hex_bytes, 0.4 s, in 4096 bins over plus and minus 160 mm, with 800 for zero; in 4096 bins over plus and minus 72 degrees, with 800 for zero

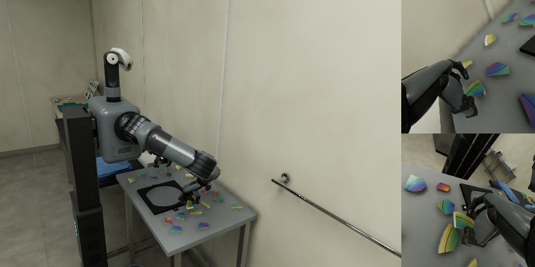R -25 814 1166, -1 100 0, -99 -1 17, 14, tips 16 25 109, 26 65 109, 6 45 64, -14 43 57. L -221 826 1588, 0 100 0, -90 0 -43, 28, tips 17 -16 108, 27 -77 109, 6 -44 75, -13 -40 66. Base. Camera 854, 1 34 94, 100 -4 0

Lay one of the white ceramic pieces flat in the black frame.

7BFBC5803806816321FFF800800800800800800800800800800800800800800800800800800B56800800800800800800800800800800800800800800800
